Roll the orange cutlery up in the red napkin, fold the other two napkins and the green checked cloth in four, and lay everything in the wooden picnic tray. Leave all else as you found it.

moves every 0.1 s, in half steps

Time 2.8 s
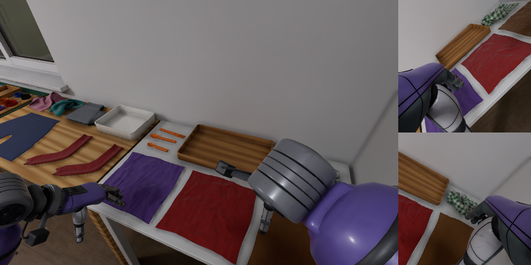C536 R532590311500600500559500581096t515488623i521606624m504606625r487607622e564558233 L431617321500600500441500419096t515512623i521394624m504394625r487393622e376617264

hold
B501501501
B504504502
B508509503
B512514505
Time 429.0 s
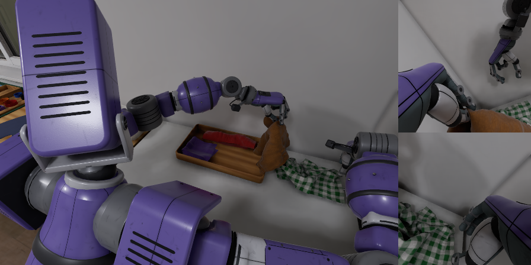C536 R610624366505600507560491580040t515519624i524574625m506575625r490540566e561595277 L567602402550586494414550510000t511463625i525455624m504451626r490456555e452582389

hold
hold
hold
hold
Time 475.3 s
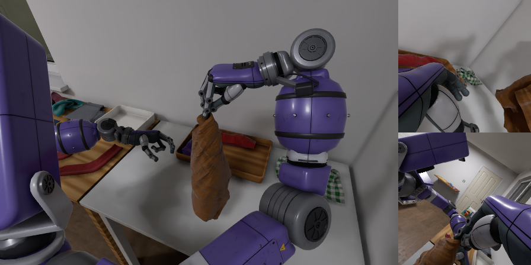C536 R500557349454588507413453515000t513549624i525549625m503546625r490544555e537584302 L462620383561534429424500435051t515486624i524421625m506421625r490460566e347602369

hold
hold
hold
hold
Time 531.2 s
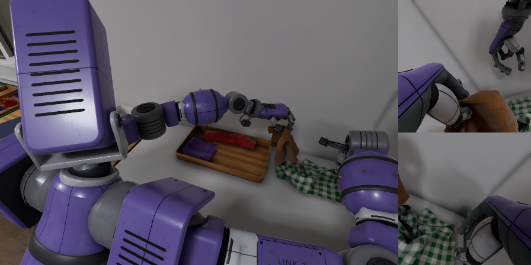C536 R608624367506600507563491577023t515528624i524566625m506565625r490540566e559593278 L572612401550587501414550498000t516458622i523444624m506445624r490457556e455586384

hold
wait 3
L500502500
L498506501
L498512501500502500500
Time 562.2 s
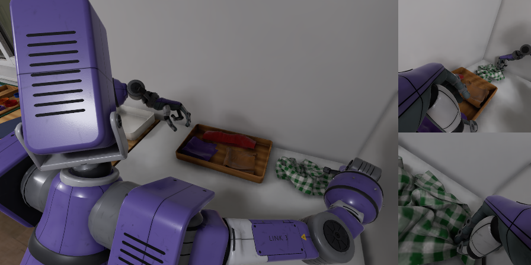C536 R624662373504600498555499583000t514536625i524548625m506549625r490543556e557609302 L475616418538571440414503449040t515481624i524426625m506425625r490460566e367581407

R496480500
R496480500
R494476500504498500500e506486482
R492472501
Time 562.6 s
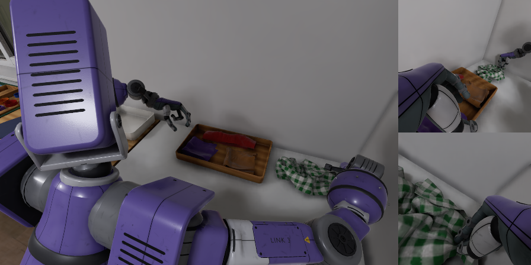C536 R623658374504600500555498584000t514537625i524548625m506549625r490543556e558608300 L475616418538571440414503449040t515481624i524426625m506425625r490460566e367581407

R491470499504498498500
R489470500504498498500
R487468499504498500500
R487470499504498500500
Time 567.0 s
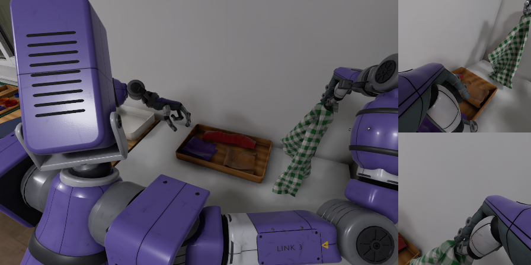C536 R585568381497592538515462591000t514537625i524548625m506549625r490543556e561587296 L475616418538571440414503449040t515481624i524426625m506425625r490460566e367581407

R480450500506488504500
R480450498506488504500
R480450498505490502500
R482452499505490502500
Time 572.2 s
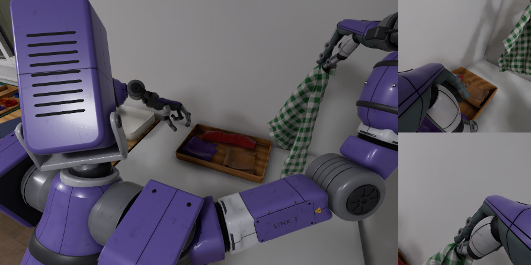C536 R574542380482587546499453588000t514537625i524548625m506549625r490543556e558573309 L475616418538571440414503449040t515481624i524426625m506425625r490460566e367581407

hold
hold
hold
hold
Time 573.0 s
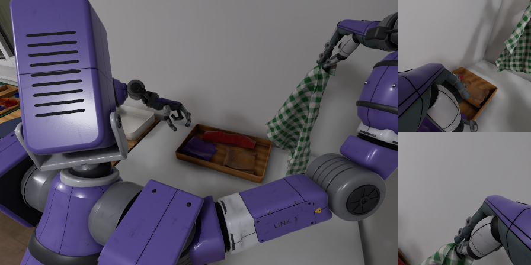C536 R574542380482587546499453588000t514537625i524548625m506549625r490543556e558573309 L475616418538571440414503449040t515481624i524426625m506425625r490460566e367581407

hold
hold
hold
hold
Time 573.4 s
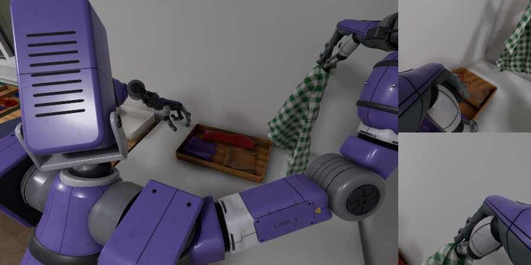C536 R574542380482587546499453588000t514537625i524548625m506549625r490543556e558573309 L475616418538571440414503449040t515481624i524426625m506425625r490460566e367581407

R496500500
R490500502e502500495 L500498500497498499500
R484502504500498500500e502502495 L498498501497498497500
R476502506e502506495 L497496499495498498500
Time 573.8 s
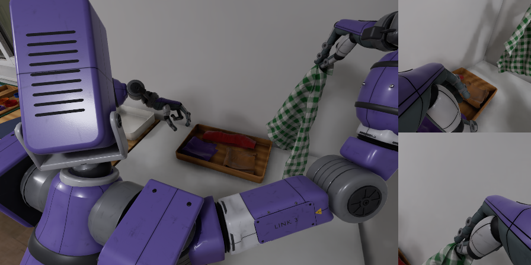C536 R573542381482587546499453588000t514537625i524548625m506549625r490543556e558574309 L475615418539570440414503449040t515481624i524426625m506425625r490460566e367582407

R468502507500496500500 L497496499492498497500
R462500507 L497492499491496495500
R458502509499494503500 L496494500491496495500
R456502510499494503500 L497494499491496495500
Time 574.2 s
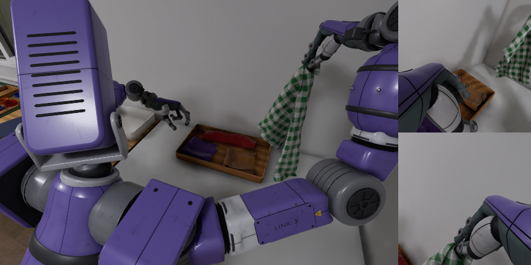C536 R565542383480587545496453588000t514537625i524548625m506549625r490543556e559576309 L475614417542565436416503446040t515481624i524426625m506425625r490460566e365583406

R459502511501494502500 L497494499491496495500
R457502511 L497494499491496495500
R456502510500494500500 L497494499491496495500
R456500510500494500500 L497494499491496495500
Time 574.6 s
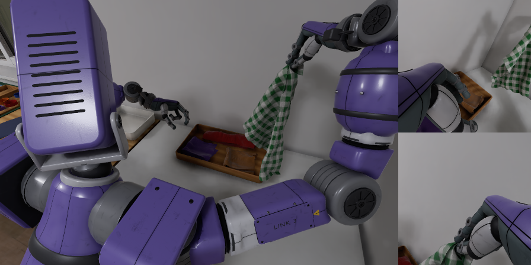C536 R555543385478587545493453588000t514537625i524548625m506549625r490543556e559578310 L474612417547559434417502444040t515481624i524426625m506425625r490460566e364585406

R456502510499494503500 L497494499491496495500
R456502510499494503500 L497494499491496495500
R457502511 L497494499491496495500
R457502511500496500500 L497492499491496495500
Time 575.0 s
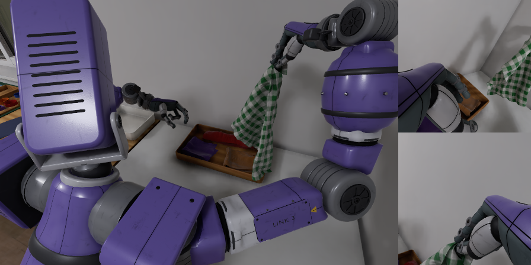C536 R546543387476587543491453588000t514537625i524548625m506549625r490543556e558579312 L474611417551553432419501441040t515481624i524426625m506425625r490460566e362586405

R456502510501494502500 L497494499491496495500
R458502509501494502500 L497494499491494495500
R458502509500496500500 L497494499491494495500
R459502511500496500500 L497494497491496495500
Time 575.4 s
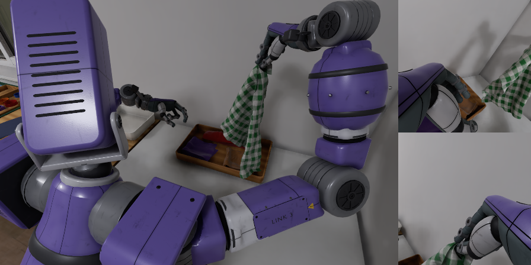C536 R536544389474587543488453587000t514537625i524548625m506549625r490543556e558579315 L474609417555546431422501438040t515481624i524426625m506425625r490460566e360587404

R457502511501494502500 L497494499491496493500
R459502511499494503500 L497494499492496492500e494518496
R466502508 L497496499494496496500
R472502505500498500500 L497496499495498498500e497516497
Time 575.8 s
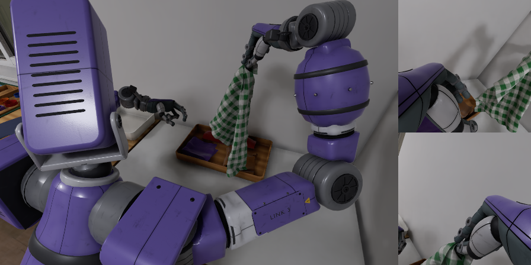C536 R528544391472586541485453587000t514537625i524548625m506549625r490543556e557580318 L473608416559540430423500436040t515481624i524426625m506425625r490460566e358590403

R482500503500498500500 L499496498497498497500e497516497
R488500503500498500500 Le499512498
L500500500
hold
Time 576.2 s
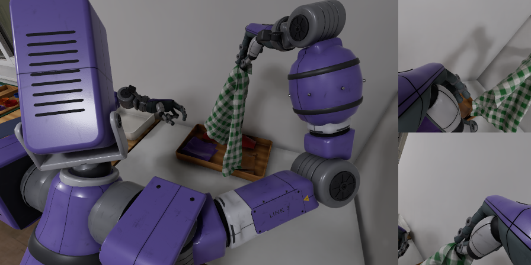C536 R525544392471586541484453587000t514537625i524548625m506549625r490543556e556579319 L473607416560538430424500435040t515481624i524426625m506425625r490460566e358592403

hold
hold
hold
B497500500
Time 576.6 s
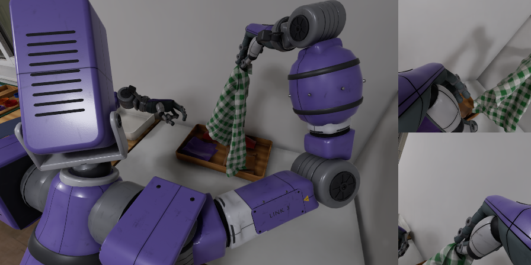C536 R525544392471586541484453587000t514537625i524548625m506549625r490543556e556580319 L473607416560538430424500435040t515481624i524426625m506425625r490460566e358592403

B487500500
B472501500
B458501500
B448501500
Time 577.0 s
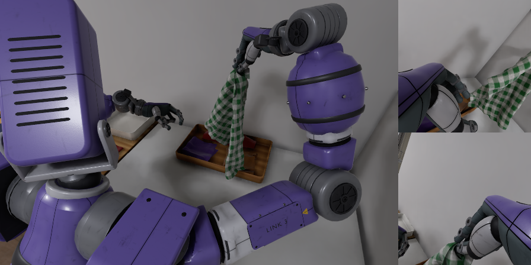C536 R521545383471587541484453587000t514537625i524548625m506549625r490543556e552580309 L469608407560538430424500435040t515481624i524426625m506425625r490460566e353592393

B446501500
B449502500
B459501501
B473501501
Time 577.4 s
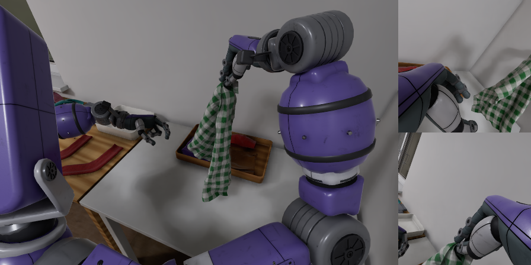C536 R511544364471586541484453587000t514537625i524548625m506549625r490543556e542580290 L459607388560538430424500435040t515481624i524426625m506425625r490460566e344592373

hold
hold
hold
hold
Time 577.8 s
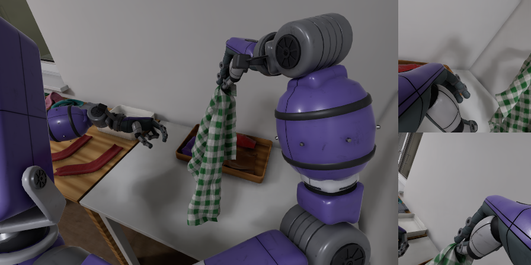C536 R510545362471586541484453587000t514537625i524548625m506549625r490543556e541580288 L458607385560538430424500435040t515481624i524426625m506425625r490460566e342592371

hold
hold
hold
hold
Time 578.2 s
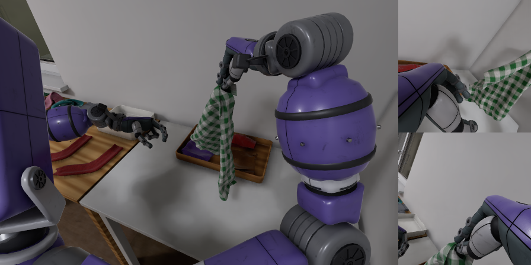C536 R509544361471586541484453587000t514537625i524548625m506549625r490543556e541580288 L458607385560538430424500435040t515481624i524426625m506425625r490460566e342592371

hold
hold
hold
hold
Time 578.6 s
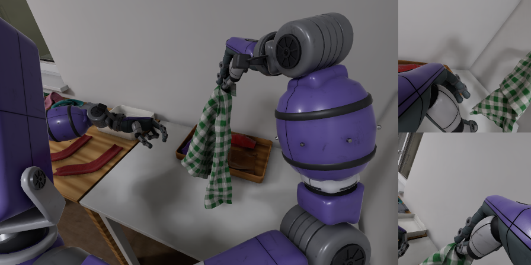C536 R509544361471586541484453587000t514537625i524548625m506549625r490543556e541580288 L457607385560538430424500435040t515481624i524426625m506425625r490460566e342592371

hold
hold
hold
hold
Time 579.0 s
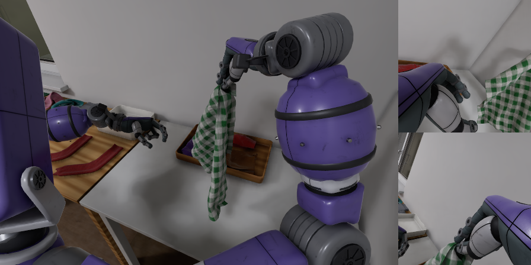C536 R509544361471586541484453587000t514537625i524548625m506549625r490543556e541580288 L457607385560538430424500435040t515481624i524426625m506425625r490460566e342592371

hold
hold
hold
hold
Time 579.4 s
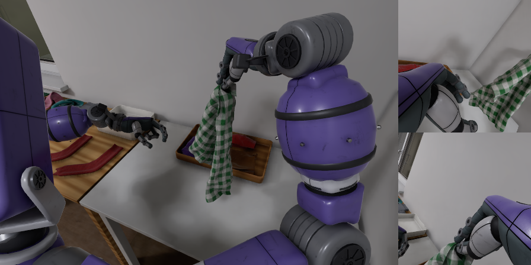C536 R509544361471586541484453587000t514537625i524548625m506549625r490543556e541580288 L457607385560538430424500435040t515481624i524426625m506425625r490460566e342592371

hold
hold
hold
hold
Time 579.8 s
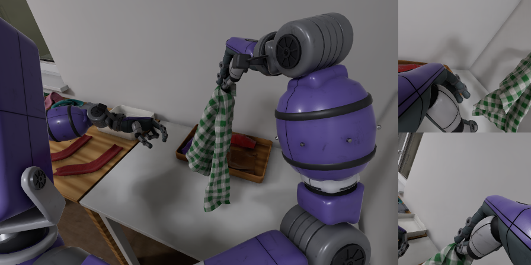C536 R509544361471586541484453587000t514537625i524548625m506549625r490543556e541580288 L457607385560538430424500435040t515481624i524426625m506425625r490460566e342592371

hold
hold
hold
hold
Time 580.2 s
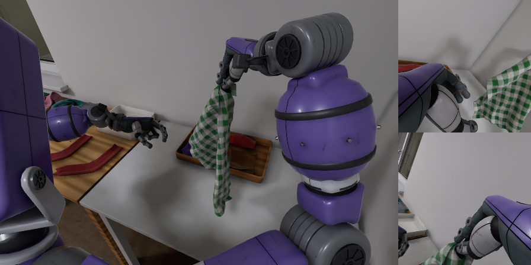C536 R509544361471586541484453587000t514537625i524548625m506549625r490543556e541580288 L457607385560538430424500435040t515481624i524426625m506425625r490460566e342592371

hold
hold
hold
hold
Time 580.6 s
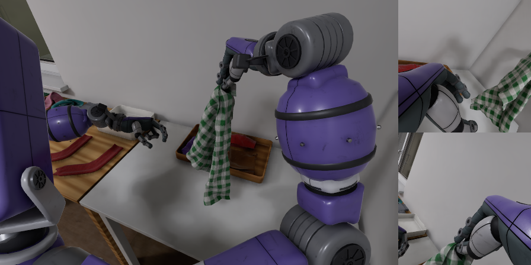C536 R509544361471586541484453587000t514537625i524548625m506549625r490543556e541580288 L457607385560538430424500435040t515481624i524426625m506425625r490460566e342592371

hold
hold
hold
hold
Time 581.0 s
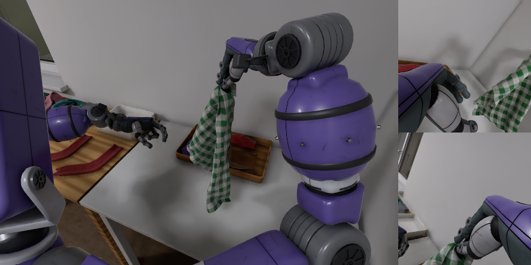C536 R509544361471586541484453587000t514537625i524548625m506549625r490543556e541580288 L457607385560538430424500435040t515481624i524426625m506425625r490460566e342592371

hold
hold
hold
hold
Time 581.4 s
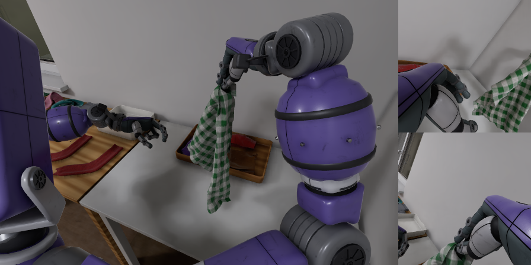C536 R509544361471586541484453587000t514537625i524548625m506549625r490543556e541580288 L457607385560538430424500435040t515481624i524426625m506425625r490460566e342592371

hold
hold
hold
hold
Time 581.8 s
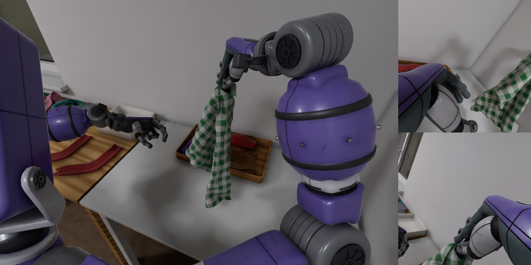C536 R509544361471586541484453587000t514537625i524548625m506549625r490543556e541580288 L457607385560538430424500435040t515481624i524426625m506425625r490460566e342592371

hold
hold
hold
hold
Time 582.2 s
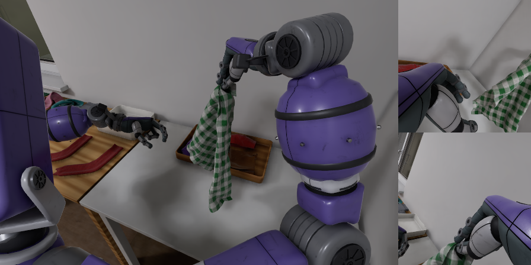C536 R509544361471586541484453587000t514537625i524548625m506549625r490543556e541580288 L457607385560538430424500435040t515481624i524426625m506425625r490460566e342592371

hold
hold
hold
hold
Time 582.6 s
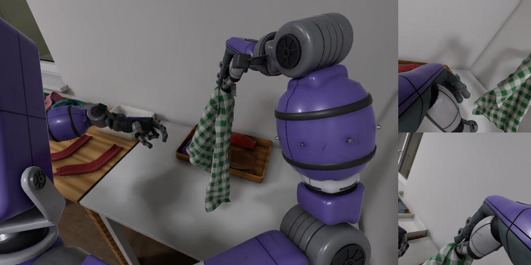C536 R509544361471586541484453587000t514537625i524548625m506549625r490543556e541580288 L457607385560538430424500435040t515481624i524426625m506425625r490460566e342592371

hold
hold
hold
hold
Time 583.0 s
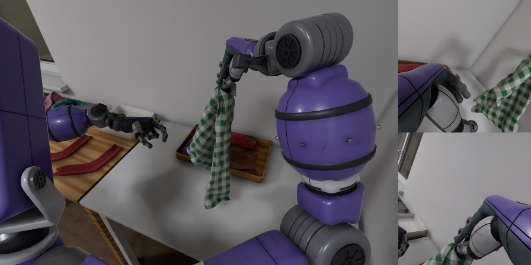C536 R509544361471586541484453587000t514537625i524548625m506549625r490543556e541580288 L457607385560538430424500435040t515481624i524426625m506425625r490460566e342592371

hold
hold
hold
hold
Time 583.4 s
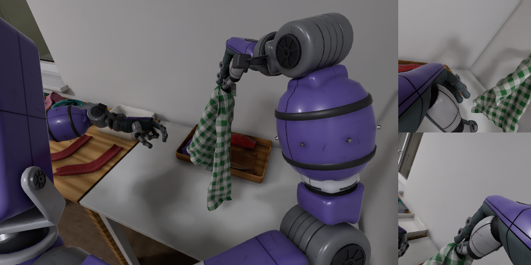C536 R509544361471586541484453587000t514537625i524548625m506549625r490543556e541580288 L457607385560538430424500435040t515481624i524426625m506425625r490460566e342592371

hold
hold
hold
hold
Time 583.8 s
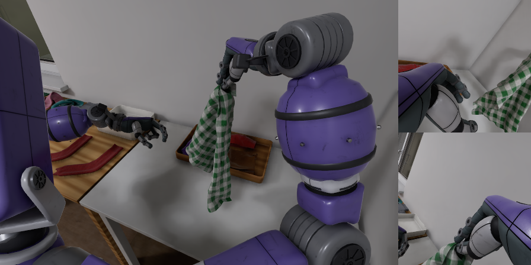C536 R509544361471586541484453587000t514537625i524548625m506549625r490543556e541580288 L457607385560538430424500435040t515481624i524426625m506425625r490460566e342592371

hold
hold
hold
hold
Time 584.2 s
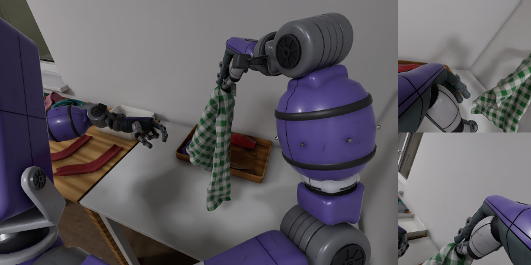C536 R509544361471586541484453587000t514537625i524548625m506549625r490543556e541580288 L457607385560538430424500435040t515481624i524426625m506425625r490460566e342592371

hold
hold
hold
hold
hold
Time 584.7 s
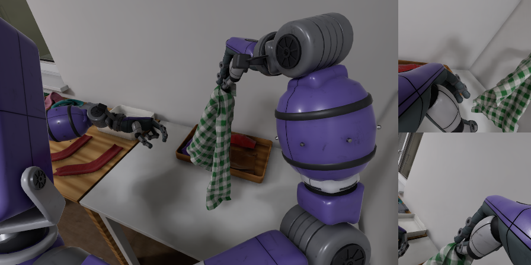C536 R509544361471586541484453587000t514537625i524548625m506549625r490543556e541580288 L457607385560538430424500435040t515481624i524426625m506425625r490460566e342592371

R500500500500498500500
R499500498500494500500
R498502496501490497500
R496504495501486497500 L503500501500502500500
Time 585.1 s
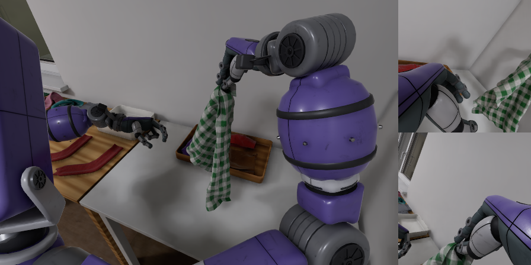C536 R509544360470586540480453586000t514537625i524548625m506549625r490543556e541580288 L457607385560538430424500435040t515481624i524426625m506425625r490460566e342592371

R495504493501480497500 L503500501501502502500
R495506493500476496500 L503500501501502502500
R495506493500474496500 L503498501503502501500
R494506492501474497500 L503498501502504499500
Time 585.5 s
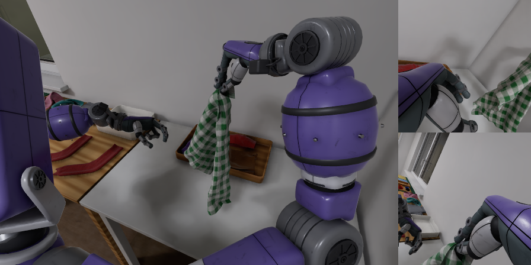C536 R508545359467587536467453582000t514537625i524548625m506549625r490543556e540581290 L458607385559539429423500436040t515481624i524426625m506425625r490460566e344592372

R494506492503474497500
R495506493502472495500 L503500501501502502500
R494506492502472495500 L503500501501502502500
R492506492503474497500 L503500501501504502500
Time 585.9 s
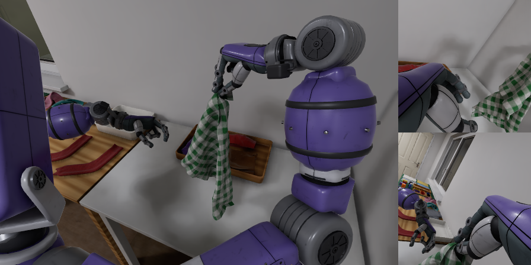C536 R507547357462588530450453573000t514537625i524548625m506549625r490543556e539582294 L458607385557540428422500438040t515481624i524426625m506425625r490460566e345592372

R492506492503474497500 L503500501
R492506492503472497500 L503500501503504501500
R492506492504472498500 L503502501503504501500
R492508490502474499500 L503502501500504500500
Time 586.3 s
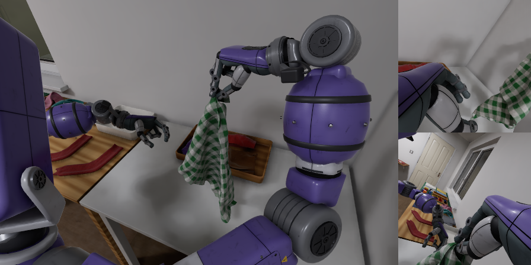C536 R505548355459588525435453560000t514537625i524548625m506549625r490543556e537582298 L459607385555541427420500440040t515481624i524426625m506425625r490460566e346592373

R490508491504474498500 L504504500500506500500
R490508491504472498500 L504504500503506501500
R490508491504472498500 L503504501503506501500
R491508493504474498500e495494509 L502504504501504502500
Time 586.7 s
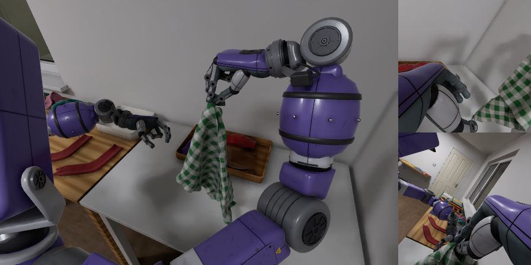C536 R503550353455588518424452544000t514537625i524548625m506549625r490543556e535583302 L460608385552542425418500443040t515481624i524426625m506425625r490460566e348593374

R488508492504472500500e499492503 L503504501500504500500
R490508491503472501500e496494506 L504504500502506499500
R491508493503474501500e490498517 L504504500503506501500
R491506493504476500500 L503502501501506502500
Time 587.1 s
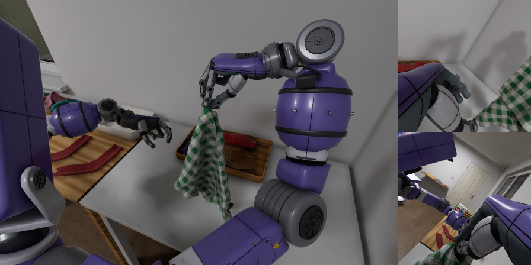C536 R500552351452587511416451524000t514537625i524548625m506549625r490543556e534582303 L460609386548543424415500447040t515481624i524426625m506425625r490460566e351593375

R492506492504478500500 L503504501501504502500
R493504494502482499500e494496507 L503502501
R496502495500488500500e501492497 L502500499500502500500
R497502497500494500500 L500500500500502500500
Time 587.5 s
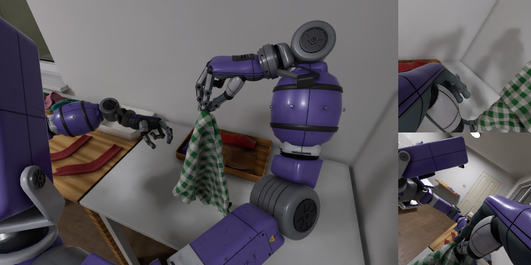C536 R498553349451587506414450511000t514537625i524548625m506549625r490543556e533581305 L461609386546544423414500449040t515481624i524426625m506425625r490460566e352594375

hold
R500500500500498500500
hold
hold
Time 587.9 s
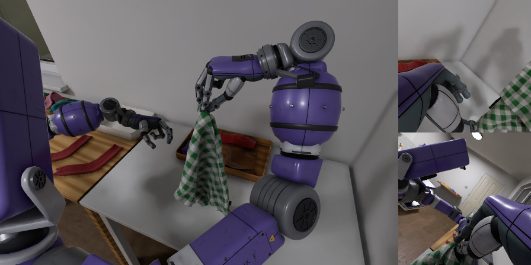C536 R498553349450587505414450510000t514537625i524548625m506549625r490543556e533581305 L461609386546544423414500449040t515481624i524426625m506425625r490460566e352594375

hold
hold
R498500501
R499500503
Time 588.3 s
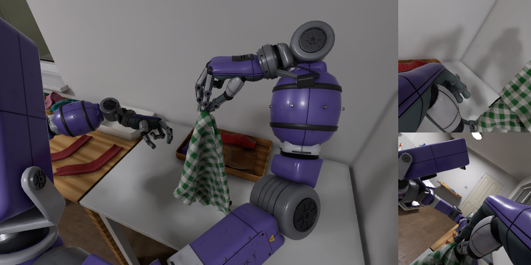C536 R498553349450587505414450510000t514537625i524548625m506549625r490543556e533581305 L461609386546544423414500449040t515481624i524426625m506425625r490460566e352594375

hold
hold
hold
hold
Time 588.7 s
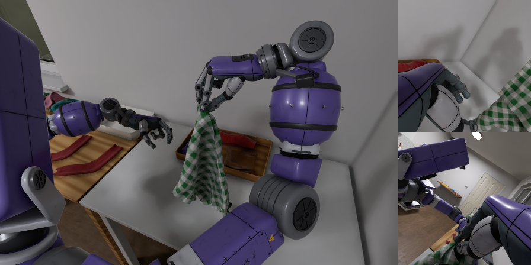C536 R498553349451587505414450510000t514537625i524548625m506549625r490543556e532581305 L461609386546544423414500449040t515481624i524426625m506425625r490460566e352594375

hold
hold
hold
hold
hold
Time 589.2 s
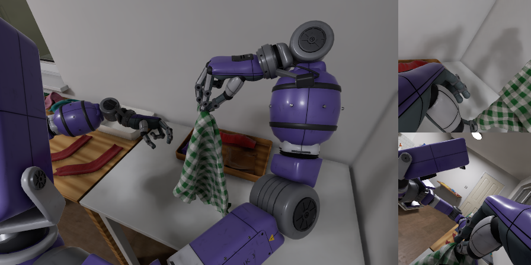C536 R498553349450587505414450510000t514537625i524548625m506549625r490543556e532581305 L461609386546544423414500449040t515481624i524426625m506425625r490460566e352594375

hold
hold
hold
hold
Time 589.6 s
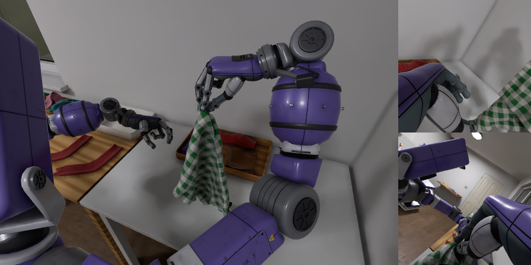C536 R498553349450587505414450510000t514537625i524548625m506549625r490543556e532581305 L461609386546544423414500449040t515481624i524426625m506425625r490460566e352594375

hold
hold
hold
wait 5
L504500498500502500500t500495500i500505500m500505500
